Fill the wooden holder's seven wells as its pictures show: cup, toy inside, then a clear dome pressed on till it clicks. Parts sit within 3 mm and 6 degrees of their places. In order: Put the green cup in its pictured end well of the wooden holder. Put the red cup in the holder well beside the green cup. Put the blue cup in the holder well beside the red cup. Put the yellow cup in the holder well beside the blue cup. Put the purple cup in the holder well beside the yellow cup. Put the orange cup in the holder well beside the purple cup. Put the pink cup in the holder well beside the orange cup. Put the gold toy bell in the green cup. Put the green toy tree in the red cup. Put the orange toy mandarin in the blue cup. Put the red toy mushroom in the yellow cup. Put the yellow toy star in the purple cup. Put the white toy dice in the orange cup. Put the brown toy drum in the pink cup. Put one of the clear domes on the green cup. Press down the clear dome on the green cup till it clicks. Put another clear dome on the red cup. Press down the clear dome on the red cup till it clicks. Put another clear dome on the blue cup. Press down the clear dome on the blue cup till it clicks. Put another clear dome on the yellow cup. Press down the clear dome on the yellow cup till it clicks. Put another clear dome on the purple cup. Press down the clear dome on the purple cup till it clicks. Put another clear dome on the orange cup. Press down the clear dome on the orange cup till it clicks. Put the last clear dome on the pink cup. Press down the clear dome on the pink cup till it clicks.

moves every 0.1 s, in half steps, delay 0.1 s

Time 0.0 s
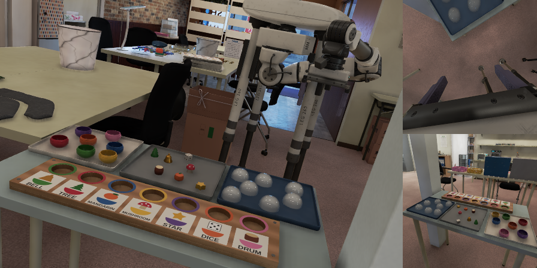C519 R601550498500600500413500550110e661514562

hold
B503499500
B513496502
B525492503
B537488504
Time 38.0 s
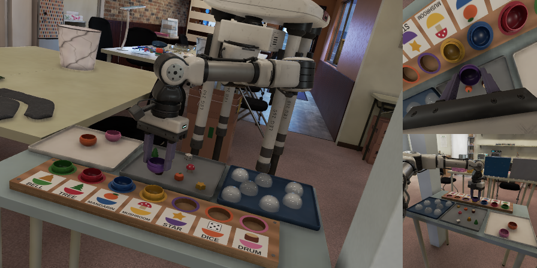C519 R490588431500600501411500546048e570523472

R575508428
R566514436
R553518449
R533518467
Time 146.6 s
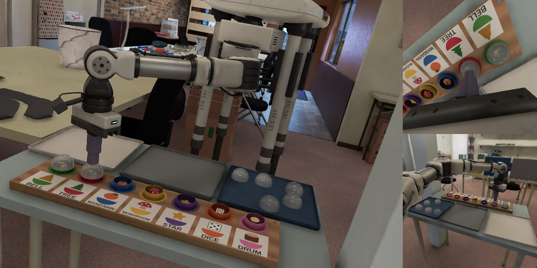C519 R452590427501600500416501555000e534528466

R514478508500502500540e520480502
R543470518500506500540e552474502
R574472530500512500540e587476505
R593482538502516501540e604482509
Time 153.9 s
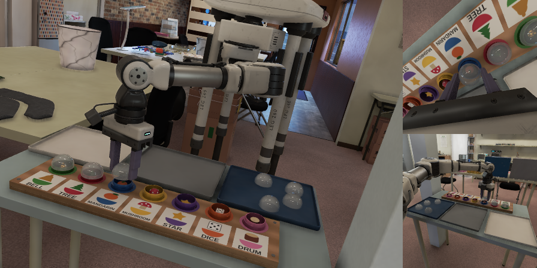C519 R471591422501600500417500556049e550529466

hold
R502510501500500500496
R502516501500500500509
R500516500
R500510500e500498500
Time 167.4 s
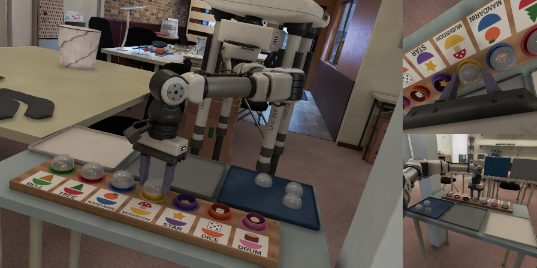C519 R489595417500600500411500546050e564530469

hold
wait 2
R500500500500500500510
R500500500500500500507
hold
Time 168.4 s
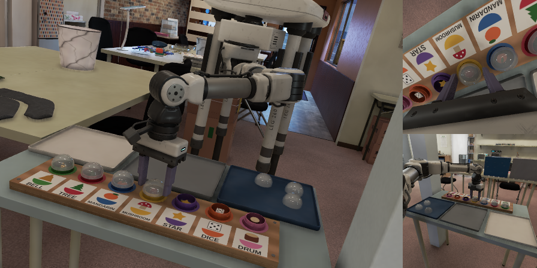C519 R489595417500600500411500546057e564531469

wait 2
R500480500
R500462500500500500460
R500464500500500500460e498474503
R500478500500500500460e500484503
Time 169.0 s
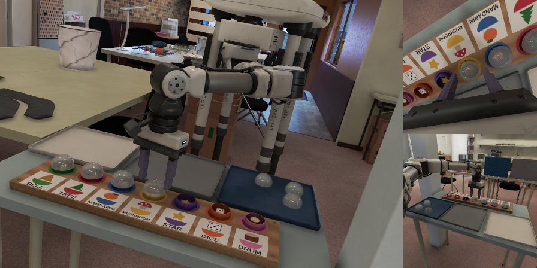C519 R489590417500600500411500546057e564529469

R498490499e496492499
R500496500500500500469e498498499
hold
R500500500500500500483
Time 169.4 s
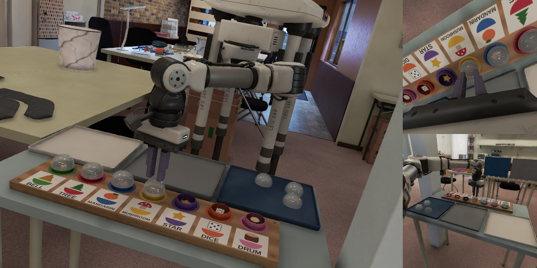C519 R489588417500600500411500546014e564527469

hold
hold
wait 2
R500506500
R500510500
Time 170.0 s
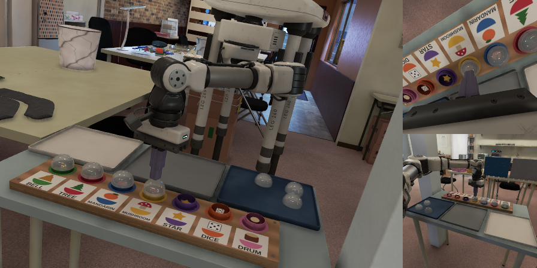C519 R489588417500600500411500546000e564527469

R500510500
R500506500
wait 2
R500516500
R500526500
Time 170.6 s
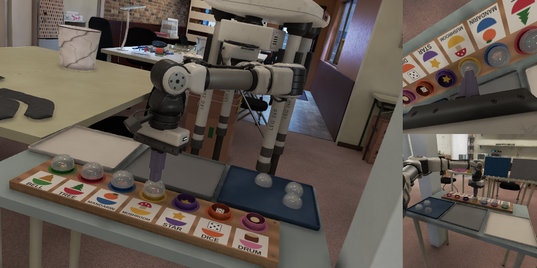C519 R489589417500600500411500546000e564528469

R500534500
R500540500
hold
hold
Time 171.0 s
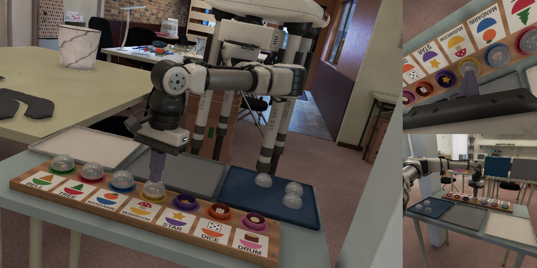C519 R489590417500600499411500546000e564528469

R501526498
R503514500
R500508500
R500504500
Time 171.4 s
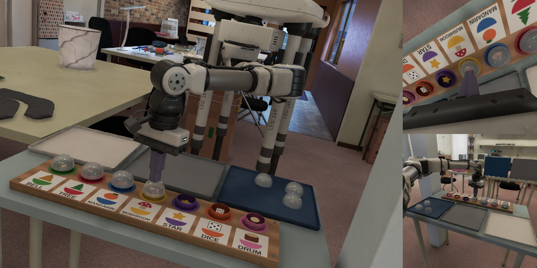C519 R489590417500600500411500546000e564528469

hold
hold
R506490502500500500540e505486503
R518478505500500500540
R550470513500500500540
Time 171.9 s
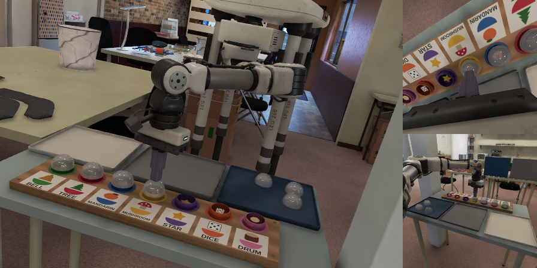C519 R490588418500600500411500546000e564527469

R579474519500500500540
R598484524500500500540e587484539
R604490529500500500536
R607496528
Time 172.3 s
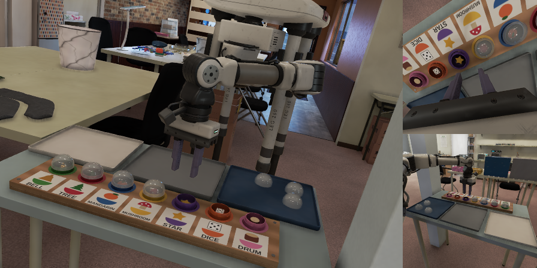C519 R508584422500600500411500546045e578524475

R607500528
R607502528e576494558
R607500528
R607500528
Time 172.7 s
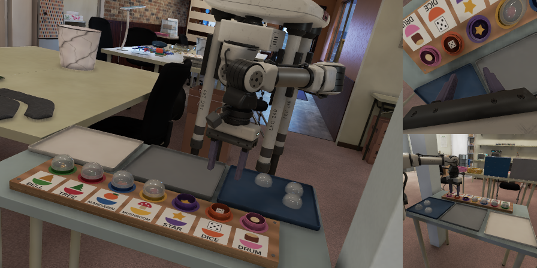C519 R531583428500600500411500546059e597523487

R607502528
R605502527e557498569
R605502527e551496570
R607508528e547504569
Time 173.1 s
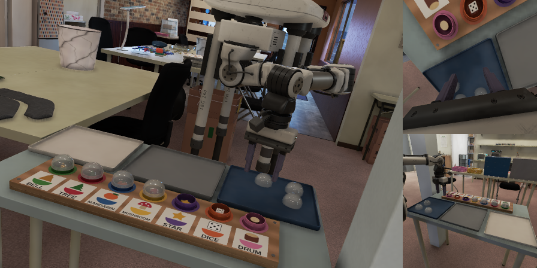C519 R554583433500600500411500546059e611524502

R603516528e540510565
R587528522
R566534517
R539532510
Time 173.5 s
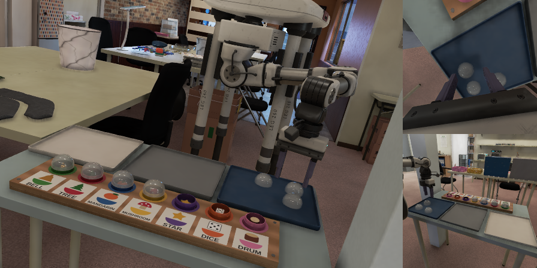C519 R575588439500600500411500546059e621526516

R517526504
R504516501
hold
hold
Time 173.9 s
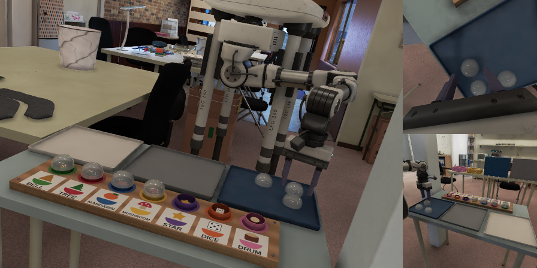C519 R578592440500600500411500546059e623529519

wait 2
R500512500
R500524500500500500497
R500532500
R500534500e500508497
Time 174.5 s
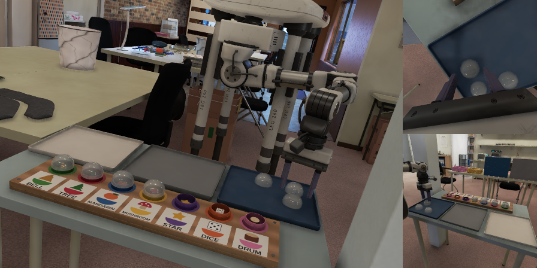C519 R578595439500600500411500546059e623530519

R500530500e500508497
R500522500
R500516500
R500508500
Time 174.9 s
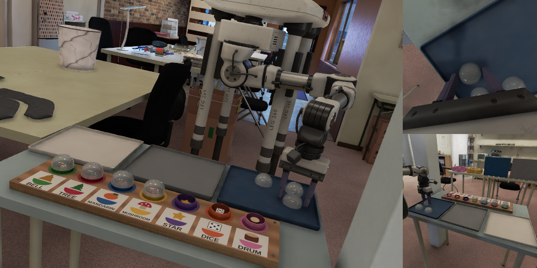C519 R578601439500600500411500546056e623533519

hold
hold
R500500500500500500497
R500500500500500500496
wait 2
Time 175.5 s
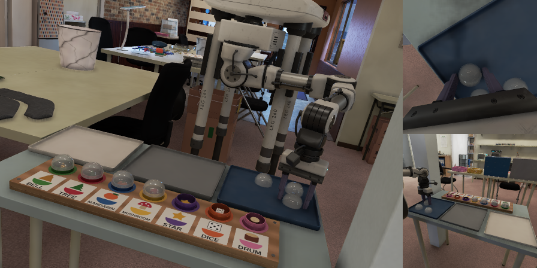C519 R578602439500600500411500546056e623534519

R500500500500500500497
hold
R500500500500500500497
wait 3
R500484500
